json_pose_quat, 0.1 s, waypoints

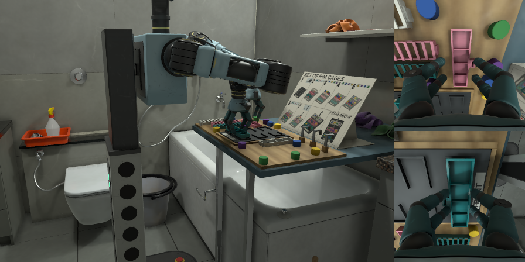R 370 5 51, 0 0 -100, -100 -1 0, 32, tips 19 -23 130, 19 26 131, -19 25 131, -19 -23 130. L 536 192 62, 0 0 -100, 100 0 0, 49, tips 19 33 131, 19 -33 131, -19 -33 131, -19 33 131. Base. Camera -218 -1133 380, 33 91 -26, 94 -34 0
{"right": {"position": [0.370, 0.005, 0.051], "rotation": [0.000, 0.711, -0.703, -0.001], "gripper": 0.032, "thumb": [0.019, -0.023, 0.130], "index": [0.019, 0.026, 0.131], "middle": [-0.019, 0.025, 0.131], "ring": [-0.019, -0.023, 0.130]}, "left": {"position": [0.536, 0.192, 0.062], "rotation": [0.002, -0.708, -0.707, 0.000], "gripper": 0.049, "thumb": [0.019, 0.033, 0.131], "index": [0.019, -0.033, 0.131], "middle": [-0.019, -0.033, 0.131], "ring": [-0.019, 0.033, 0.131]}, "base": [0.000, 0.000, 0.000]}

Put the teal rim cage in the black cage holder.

{"right": {"position": [0.370, 0.005, 0.046], "rotation": [0.000, 0.709, -0.705, -0.001], "gripper": 0.018, "thumb": [0.019, -0.001, 0.121], "index": [0.019, -0.006, 0.117], "middle": [-0.019, -0.007, 0.117], "ring": [-0.019, 0.006, 0.118]}, "left": {"position": [0.536, 0.193, 0.062], "rotation": [0.002, -0.710, -0.704, 0.000]}, "base": [0.000, 0.000, -0.001]}
